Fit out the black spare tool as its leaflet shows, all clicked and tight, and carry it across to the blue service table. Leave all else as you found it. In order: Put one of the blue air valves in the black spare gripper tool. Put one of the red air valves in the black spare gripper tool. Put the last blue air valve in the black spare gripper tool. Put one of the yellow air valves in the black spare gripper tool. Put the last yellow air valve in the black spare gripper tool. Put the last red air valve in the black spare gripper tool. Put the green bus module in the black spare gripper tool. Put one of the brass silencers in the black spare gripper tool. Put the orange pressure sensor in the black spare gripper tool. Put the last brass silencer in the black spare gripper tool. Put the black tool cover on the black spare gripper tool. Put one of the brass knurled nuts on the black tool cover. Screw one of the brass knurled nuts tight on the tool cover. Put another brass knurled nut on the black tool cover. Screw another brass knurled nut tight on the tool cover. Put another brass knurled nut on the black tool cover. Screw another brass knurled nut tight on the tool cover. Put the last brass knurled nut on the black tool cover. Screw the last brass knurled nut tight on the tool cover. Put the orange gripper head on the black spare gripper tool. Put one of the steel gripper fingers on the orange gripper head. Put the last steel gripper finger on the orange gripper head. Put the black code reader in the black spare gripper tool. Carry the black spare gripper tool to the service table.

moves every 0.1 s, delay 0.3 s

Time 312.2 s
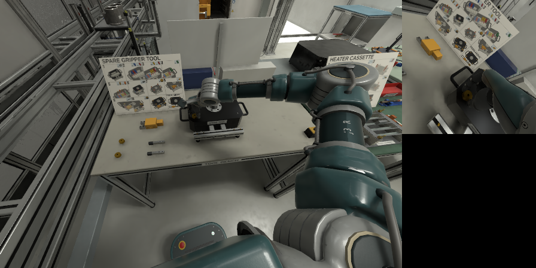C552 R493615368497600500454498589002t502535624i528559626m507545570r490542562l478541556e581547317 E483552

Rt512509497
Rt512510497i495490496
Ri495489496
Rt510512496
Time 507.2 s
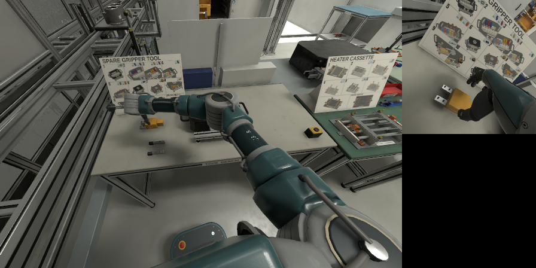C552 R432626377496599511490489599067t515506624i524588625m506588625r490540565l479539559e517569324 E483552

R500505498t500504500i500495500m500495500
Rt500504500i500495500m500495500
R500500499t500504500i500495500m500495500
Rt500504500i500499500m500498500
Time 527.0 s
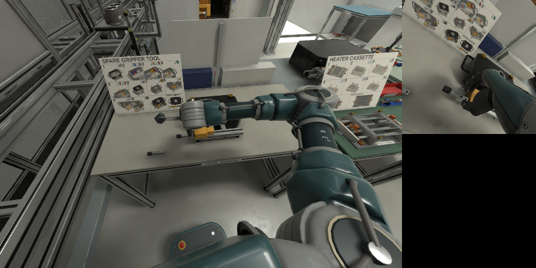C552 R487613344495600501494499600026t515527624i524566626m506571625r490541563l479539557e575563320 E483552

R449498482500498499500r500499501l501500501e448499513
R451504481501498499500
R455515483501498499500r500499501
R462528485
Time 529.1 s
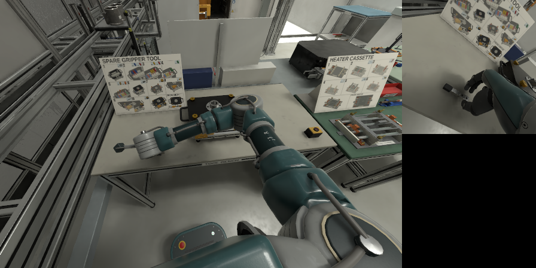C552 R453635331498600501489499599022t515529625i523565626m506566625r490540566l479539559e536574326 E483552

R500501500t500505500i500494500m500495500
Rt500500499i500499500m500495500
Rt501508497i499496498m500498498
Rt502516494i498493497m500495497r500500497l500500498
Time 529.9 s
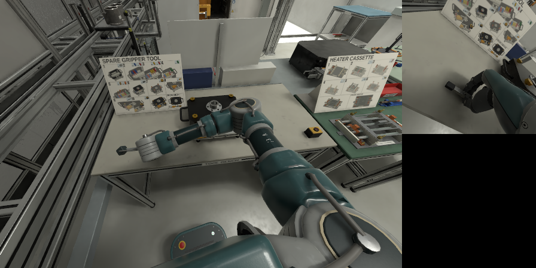C552 R453638331497600501489499599008t515535624i523558626m506558625r490540565l479539559e536576326 E483552

Rr500500497l500500498
R499499499
R499498499r500501497l500500498
R499495499e500493502
R499486498r500501498l500501498
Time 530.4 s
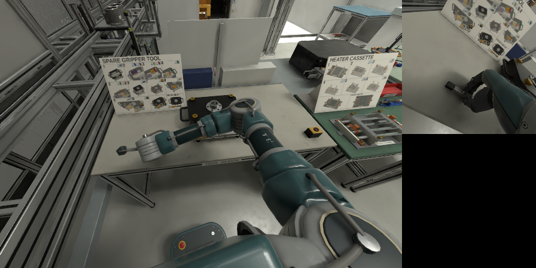C552 R453638331497600501489499599007t515536624i523558626m506558625r490540561l479540555e536576326 E483552

R499476499
R501464500
R504457502r500501499l500501499
R513457507e516476504
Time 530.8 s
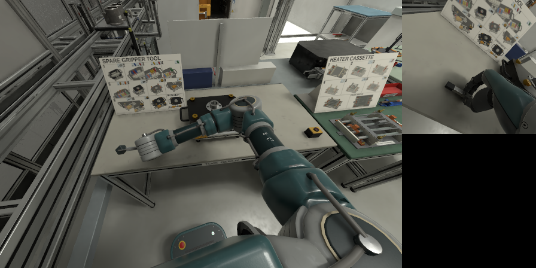C552 R452636331497600501489499599007t515536624i523558626m506558625r490541558l479540553e536574326 E483552

R523465514500499500500e530476503
R533478521r499501499
R539490524500499500500
R542497525
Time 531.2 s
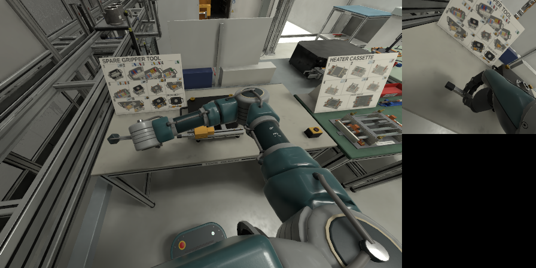C552 R455620333497600501489499599007t515536624i523558626m506558625r490542557l478541552e540567328 E483552

R542499525500499500500e549496489
R540501523e544494488
R537502521500499500500
R527505515
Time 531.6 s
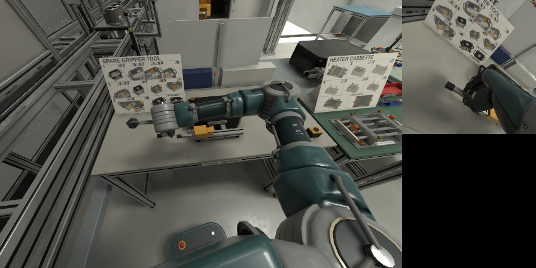C552 R470614342497600501488499599007t515536624i523558626m506558625r490542556l478541551e557562326 E483552

R517506510
R507507504
R502504501
hold
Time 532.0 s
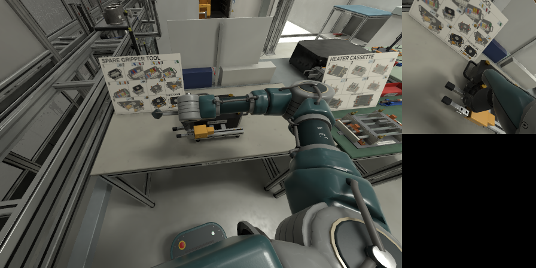C552 R485615351497600501486499599007t515536624i523558626m506558625r489542556l478541551e573560321 E483552

R499500498
hold
R499500499
hold
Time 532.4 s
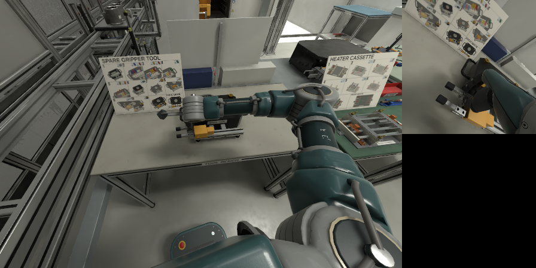C552 R487617353497600501486499599007t515536624i523558626m506558625r489542556l478541551e575561321 E483552

hold
R500502498500501501500
R501505498500502501500
R501507498
R500507499
R499505498
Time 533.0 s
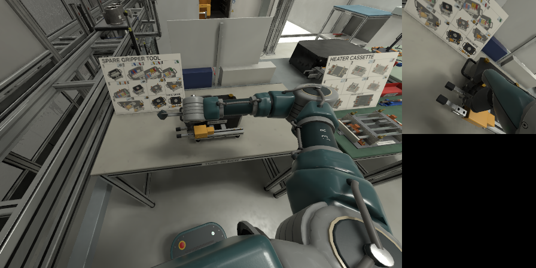C552 R487618352496600501487499599007t515536624i523558626m506558625r489542556l478541551e575561321 E483552

hold
hold
R499501499t504529486i497484493m499487493r500501500
R499502499t506538479i496479490m499482490
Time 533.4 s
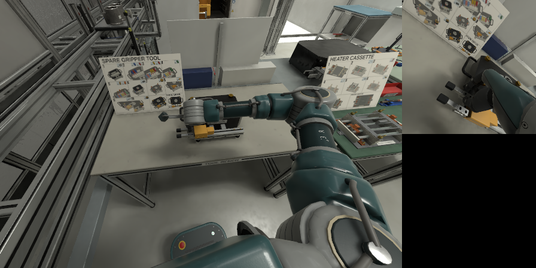C552 R487620353496600501488499599007t515536624i523558626m506558625r489542556l478541551e575563320 E483552

R499503499t506539478i496478490m499482490
R499505498i495479490
R499508498m499481490
R499510498
R501512499
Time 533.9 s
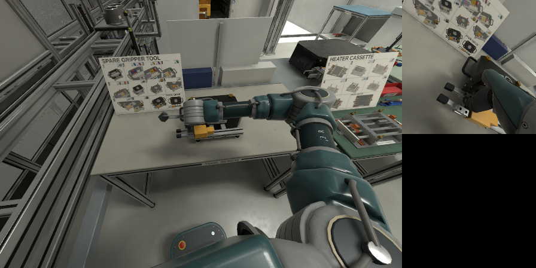C552 R487620353496600501488499599005t515537624i527556625m508558624r490543556l478541551e574563321 E483552

R502514499
hold
hold
R501509499
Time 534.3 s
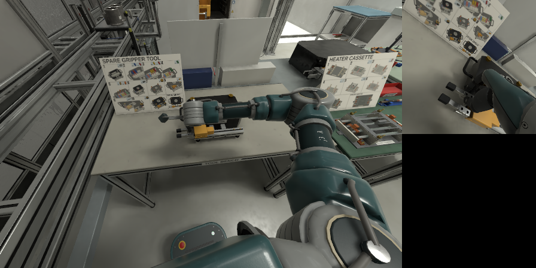C552 R486621353495600502488498599005t513537624i520557625m505558624r490543556l478541551e574564321 E483552

R501505499
hold
R501505498
hold
hold
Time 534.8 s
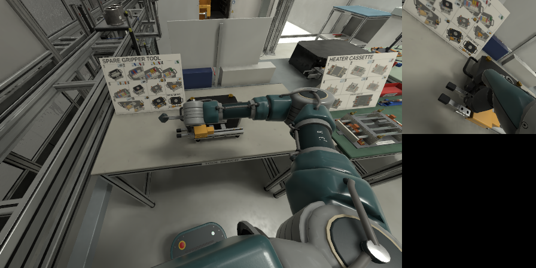C552 R486621353495600501488498599005t513537624i520557625m505558624r490543556l478541551e574564321 E483552

R501504498t504522492i500488496m501490496
R501503499t500501500i500499500m500499500
R501501499t500499500i500501500m500501500
R501501498t500499500i499502500m499502500
R501499498t500499499i499502499
R501498498t500498500i499502500m499502500
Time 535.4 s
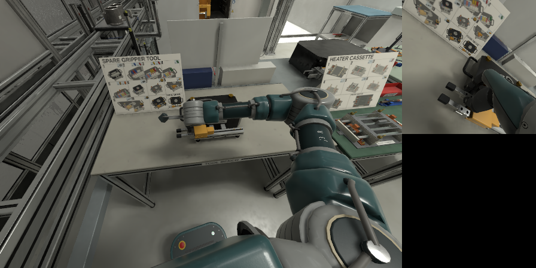C552 R486621353495600501488498599007t513536624i521558625m506558624r490543556l478541551e574564321 E483552

R500495499t501494500i501506500m500506500r500498503l500499501
R499491499i503505500m501506500r500497504l501497503e502494500
R499482499i503503500m502504500r500498507l501498505e500488501
R502473499t501497500i502502500m501502500
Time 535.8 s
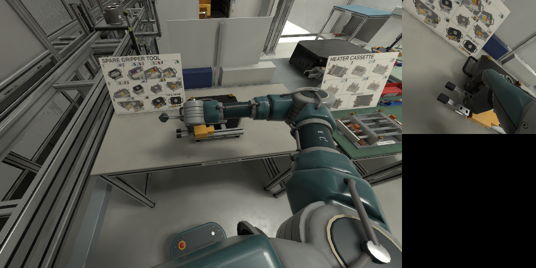C552 R487621352496600501488499599012t513534624i520561625m504561625r490543556l478541551e575564320 E483552

R515466500t501492500i501507500m501507500r500500504
R531466501t501487500i501513500m500512500l500500502
R545476501t500484500i501516500m500516500r500500502
R552489501t500488500m500511500r500500502l500500502e547494468
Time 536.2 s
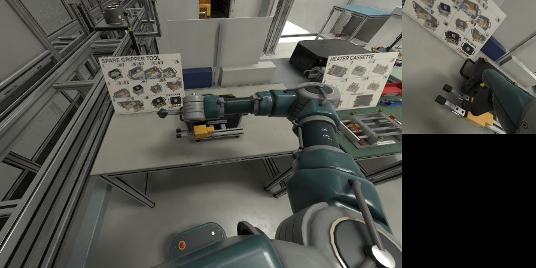C552 R487614352496600501488499599023t514528624i523565625m506567625r490540563l479539556e575559320 E483552

R555497502i500506500l501500502e548494463
R555499502501500500500
R555500501
R556499501
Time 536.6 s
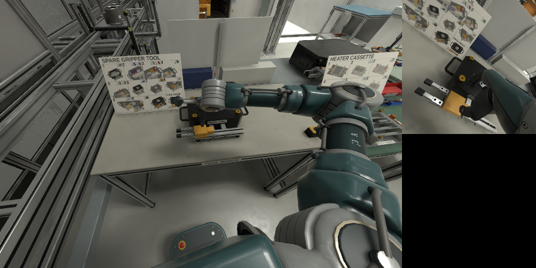C552 R504605353496600501488499599055t515512624i524582625m506583625r490540565l478539558e591555311 E483552

R556500501
R556500502
R555500502
R555499502
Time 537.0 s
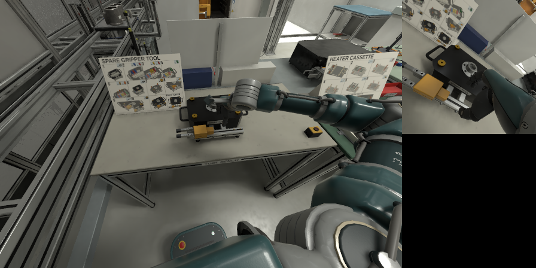C552 R526605355496600502488498599059t515510624i524583625m506584625r490540566l479539559e607555294 E483552

R556499501
R556499501501500500500
R556499502
R556499502
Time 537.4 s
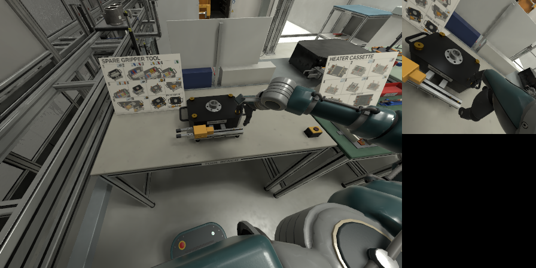C552 R549605356496600502488498599059t515510624i524583625m506584625r490540566l479539559e617554276 E483552

R556500502
R555500501501500499500e505500477
R555499501e504502480
R555499501e502502485
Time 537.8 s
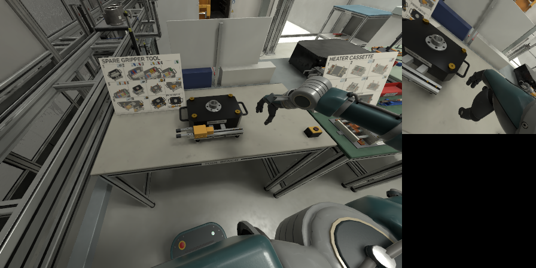C552 R572605357495600503488497599059t515510624i524583625m506584625r490540566l479539559e622553261 E483552

R556500502e501501490
R556500502e501502494
R556499502
R555499501
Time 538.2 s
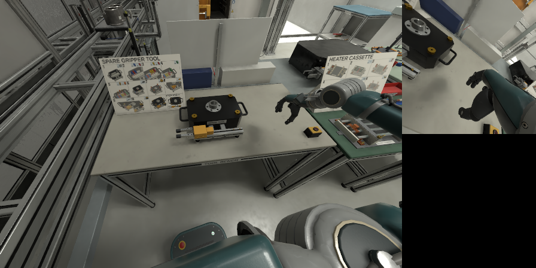C552 R595605358496600503488496599059t515510624i524583625m506584625r490540566l479539559e623553253 E483552

R555499502501500499500
R555500502
R554505502
R550514501
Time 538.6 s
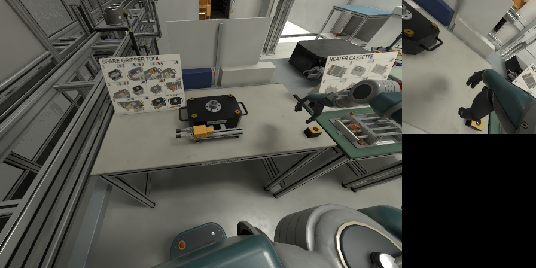C552 R619605359496600504488496599059t515510624i524583625m506584625r490540566l479539559e623554252 E483552

R538528500
R523538500501500499500
R510537499
R503527498
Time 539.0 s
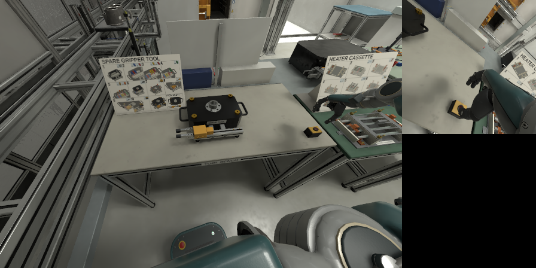C552 R641608360496600504488495599059t515510624i524583625m506584625r490540566l479539559e622554257 E483552

R499515498
R498506498
R497501499
hold
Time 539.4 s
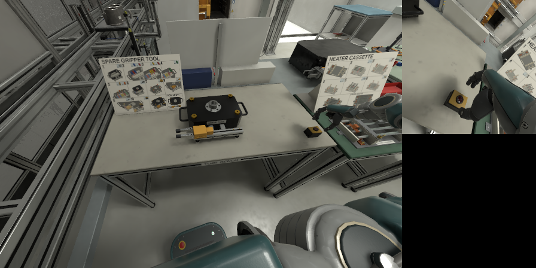C552 R647622361496600505487495599059t515510624i524583625m506584625r490540566l479539559e621555262 E483552

hold
hold
hold
hold
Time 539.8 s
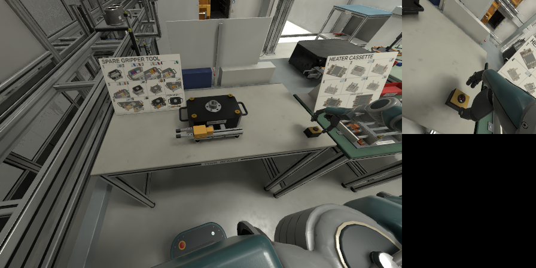C552 R647624361497600505488495599059t515510624i524583625m506584625r490540566l479539559e621555263 E483552

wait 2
R497509497
R497520496500501500500t500504500i500497500m500498500
R498524496t500506500i500495500m500495500
R499519497t500506500i500495500
R498511498t500505500i500495500m500496500
R498504498t500504500i500495500m500496500
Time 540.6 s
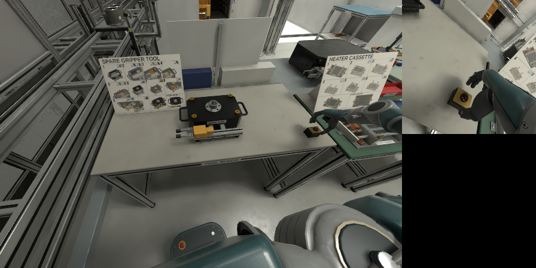C552 R647628360497600505488495599058t515510624i524583625m506584625r490540566l479539559e621555263 E483552

Rt500503500i500495500m500496500
R498499498t500503500i500495500m500496500
Rt500499500i500499500m500496501
Rm500496501
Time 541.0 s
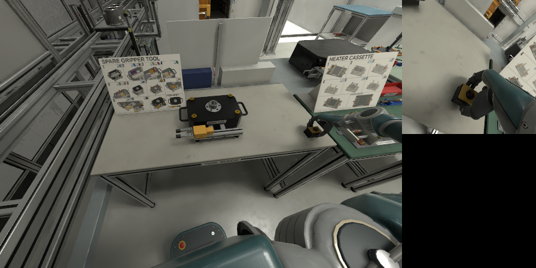C552 R647634360497600505488495599045t515517624i524576625m506578625r490540566l479539559e620556265 E483552

Rt500504500i500497500m500499500
R499499498t501514498i499493499m500496498r500500498l500500498
Rt502522496i499489498m500493497r500500497
Rt502524494i499488497m500491497l501500497
R498499499t502524494i499487497m500489497r500500497
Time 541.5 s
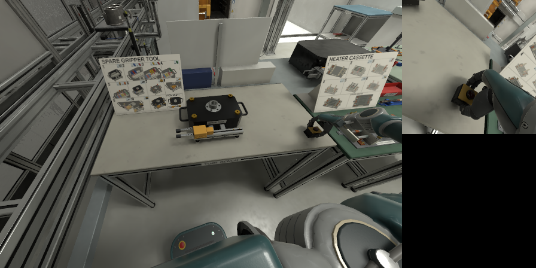C552 R647634360497600505488495599041t515517624i524573626m506574626r490540566l479539559e620556265 E483552

R498498499r500500497l501501497
Rr500500497
R498496499r500500497l500500498
R498493499r500501497l500500498
R498482499
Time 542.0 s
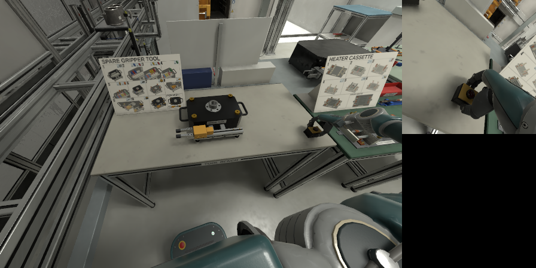C552 R647634360497600505488495599038t515520624i524573625m507573625r490540562l479539556e620556266 E483552

R497469499
R490456498500500501500r500501498l500501499e503499485
R481452498e503501481
R465462497
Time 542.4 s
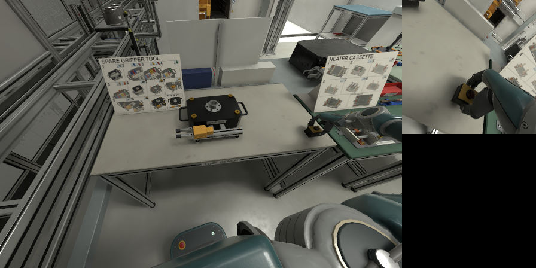C552 R647632360497600505488495599038t515520624i524573625m507573625r490541559l479540553e621556264 E483552

R451477497r500501499l500501499
R442490497
R440496498
R440499497
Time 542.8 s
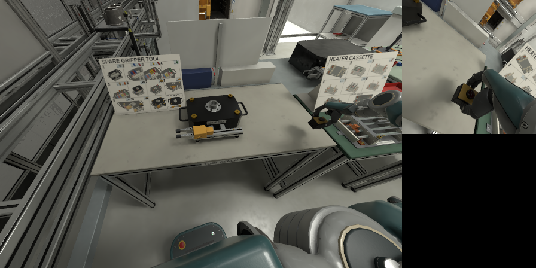C552 R640615360496600505489494599038t515520624i524573625m507573625r490542557l478541552e622555256 E483552

R440499497
R440499497
R440498497
R440499496e500503511
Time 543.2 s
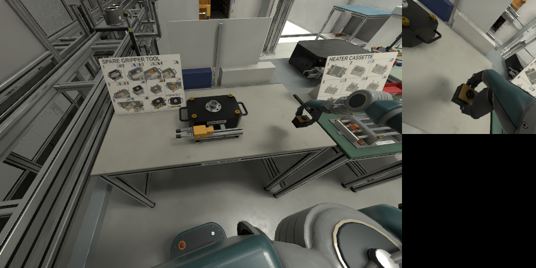C552 R617613359496600505488495599038t515520624i524573625m507573625r490542556l478542551e623553251 E483552

R440499497501500501500
R440498497
R440499497
R440499497
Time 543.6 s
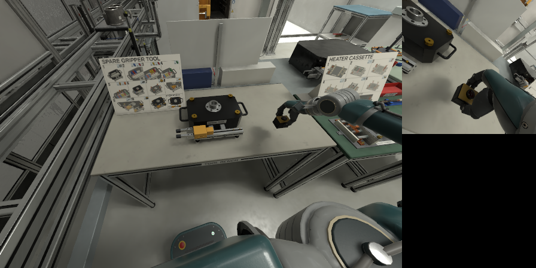C552 R593613358496600505488495599038t515520624i524573625m507573625r490542556l478542551e623552254 E483552

R441499497
R442499496
R446501496
R458505497
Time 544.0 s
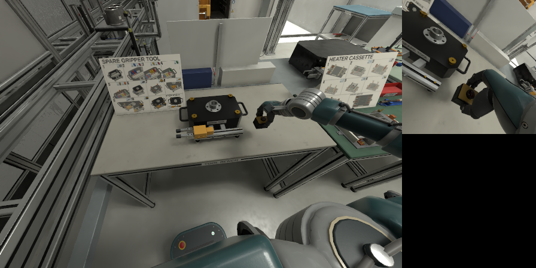C552 R569613357496600506489494599038t515520624i524573625m507573625r490542556l478542551e621553263 E483552

R472508498
R487507498
R496504498
R500501498
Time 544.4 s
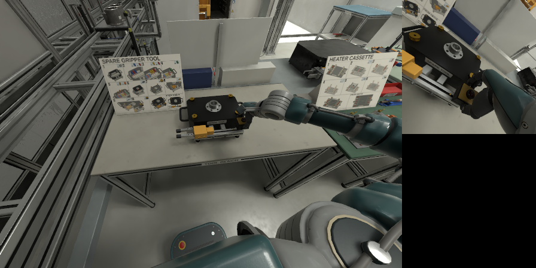C552 R548613356496600505489494599038t515520624i524573625m507573625r490542556l478542551e617555277 E483552

hold
hold
R499499499
hold
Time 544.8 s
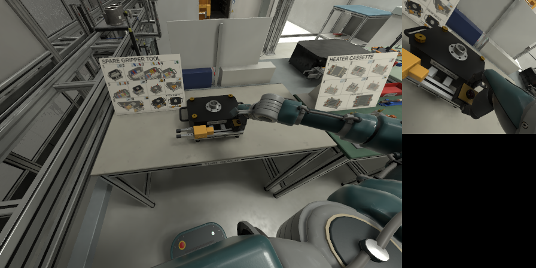C552 R545616356495600505489494599038t515520624i524573625m507573625r490542556l478542551e616556280 E483552

hold
hold
hold
R500500499
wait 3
R500501499500500499500
R500504499499501498500
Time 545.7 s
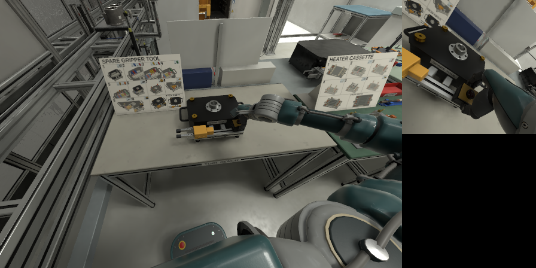C552 R545616356495600505489494599038t515520624i524573625m507573625r490542556l478542551e616556280 E483552

R500506499t503523494r499501499
R499506499
R499506498
R499506498
hold
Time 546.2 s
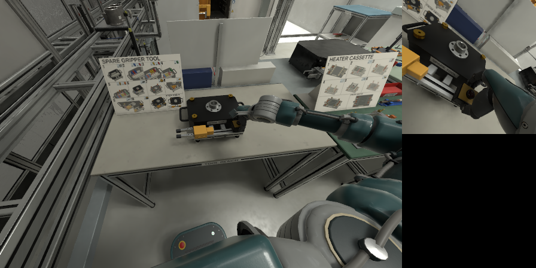C552 R545618357497600504489495599038t515520624i524573625m507573625r490543556l478542551e615556281 E483552

hold
R499503499t503527493i498485497m499487496
R499506499t503531491i498483496m499486495
R500509498
R500511498
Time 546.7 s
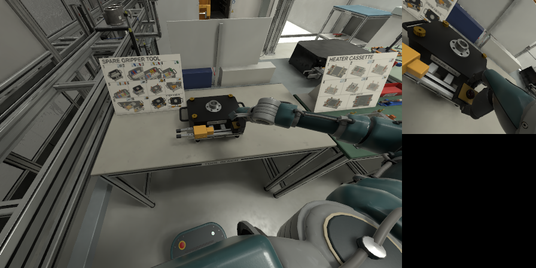C552 R545620357497600504489495599038t516520624i524573625m507573625r489543556l478542551e615557281 E483552

R500514498t504532491
R500515499t503532491
R500515498
R500514498
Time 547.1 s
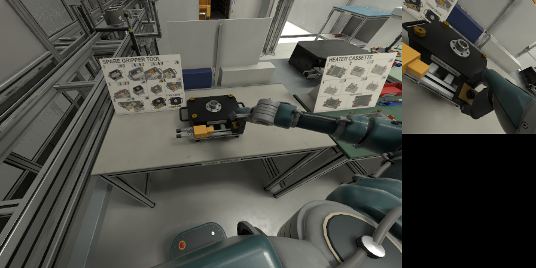C552 R545621357497600505489494599038t515520624i524572625m506573624r489543556l478542551e615557282 E483552

R500510498
R500506498
R500505498
hold
